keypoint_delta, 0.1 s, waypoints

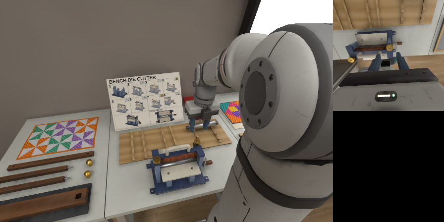R 124 448 445, 0 100 0, 97 0 25, 45. Base. Camera 1500, 0 63 77, 100 0 0

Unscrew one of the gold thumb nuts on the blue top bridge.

R501503500 B499500500
